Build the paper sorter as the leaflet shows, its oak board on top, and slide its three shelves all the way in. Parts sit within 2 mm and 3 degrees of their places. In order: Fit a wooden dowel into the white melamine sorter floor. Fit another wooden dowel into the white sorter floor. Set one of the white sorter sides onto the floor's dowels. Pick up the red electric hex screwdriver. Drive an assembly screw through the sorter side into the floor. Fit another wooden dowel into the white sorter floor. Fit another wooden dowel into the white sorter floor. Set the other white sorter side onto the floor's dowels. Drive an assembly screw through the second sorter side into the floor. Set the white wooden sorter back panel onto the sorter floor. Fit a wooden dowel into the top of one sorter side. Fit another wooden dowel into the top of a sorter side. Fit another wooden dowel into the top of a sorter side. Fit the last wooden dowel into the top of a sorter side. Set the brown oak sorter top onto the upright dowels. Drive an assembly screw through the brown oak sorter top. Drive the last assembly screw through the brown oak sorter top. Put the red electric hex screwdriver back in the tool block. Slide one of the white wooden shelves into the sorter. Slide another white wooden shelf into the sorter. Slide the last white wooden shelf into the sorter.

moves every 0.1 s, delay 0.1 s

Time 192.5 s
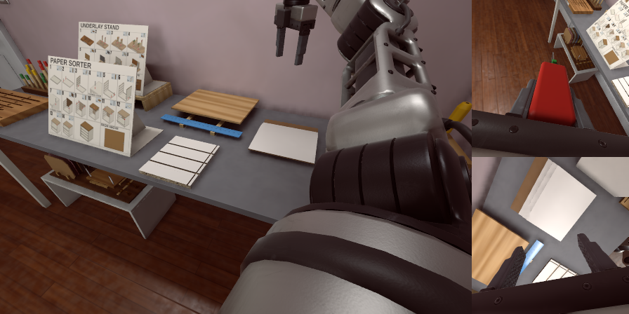C539 R540540409504600506544504410080e558513342 L397511231447562557573500568042e408515141 E445540

R444519512508486492500
R441523510507485494500
R442527508506485495500e472497506
R445531505504485495500
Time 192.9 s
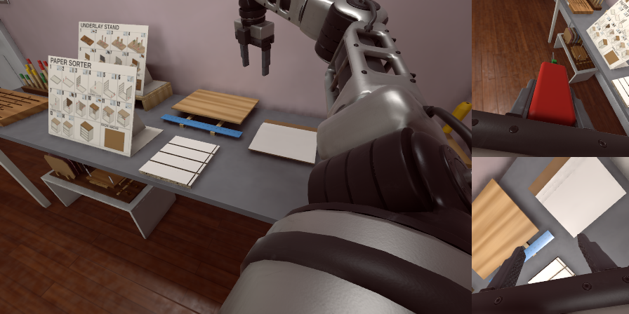C539 R516549414513597518562507422080e549513345 L397511231447562557573500568042e408515141 E445540

R446534502503485496500
R449539500502486497500
R451543497502486498500
R455546494500487498500
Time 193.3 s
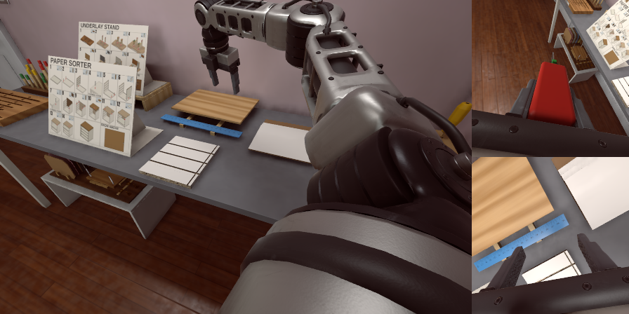C539 R493565415514596525578505437080e535515348 L397511231447562557573500568042e408515141 E445540

R458548492499487499500e470516502
R461551491498488499500e469517499
R466552490498489500500
R472549491498491500500
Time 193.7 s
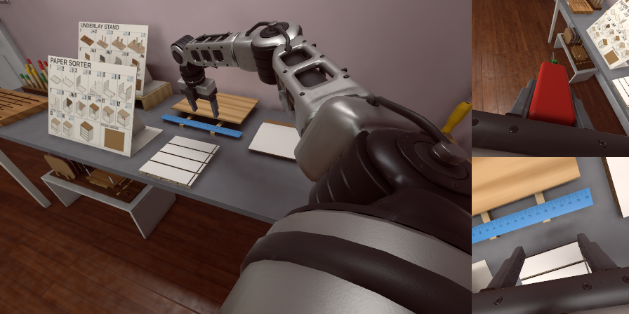C539 R475587412512596525588501453080e522522349 L397511231447562557573500568042e408515141 E445540

R480544494497492500500
R488532497498494500500
R495520499499496501500
R499508500
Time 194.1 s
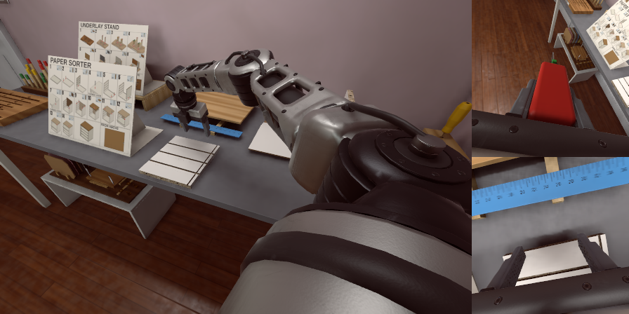C539 R468603410510597523593500462080e512532347 L397511231447562557573500568042e408515141 E445540

R500502501500500500500
hold
hold
R501504501
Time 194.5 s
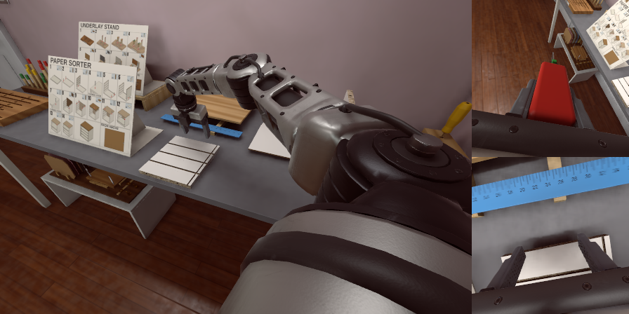C539 R467605410509597523593500463080e511533347 L397511231447562557573500568042e408515141 E445540

R502509503
R501514504
R501515505
R501514503
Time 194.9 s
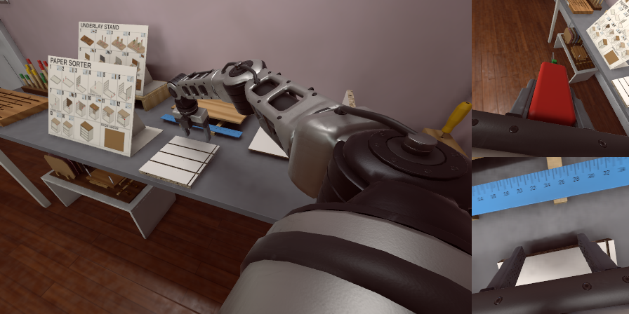C539 R468609411509597523593500463080e509536346 L397511231447562557573500568042e408515141 E445540

R500510501
R498505496
R497502492
R495500485
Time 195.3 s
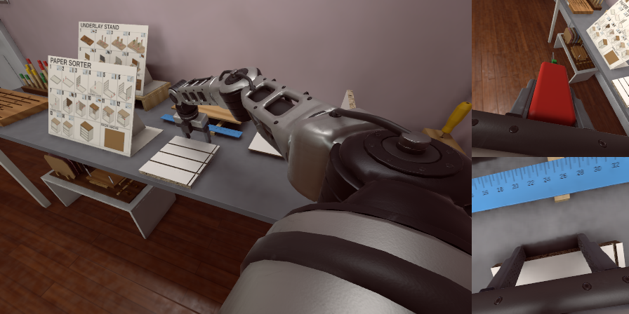C539 R468613411509597523593500463080e507539346 L397511231447562557573500568042e408515141 E445540

R491500478e510486504
R491500475
R491499476
R494499482
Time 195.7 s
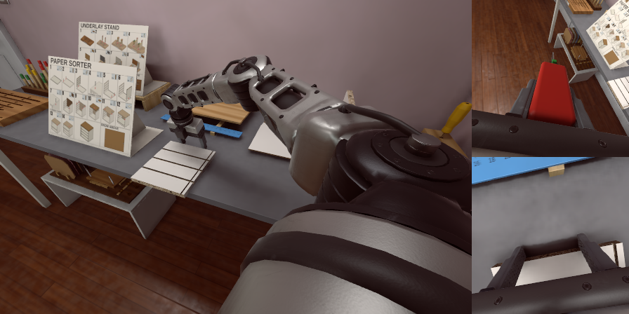C539 R464613402509597524593500463080e512535347 L397511231447562557573500568042e408515141 E445540

R496500489499500500500
R498500494
R499500498
hold
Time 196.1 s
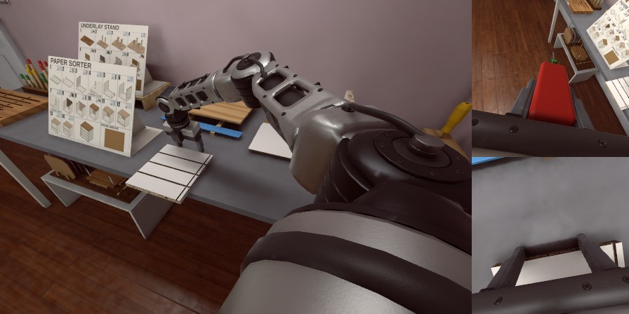C539 R462613398510597523593500463080e513533348 L397511231447562557573500568042e408515141 E445540

hold
R500496501500500500465
R500490501
R501481501501501500500
R502475500503503500500
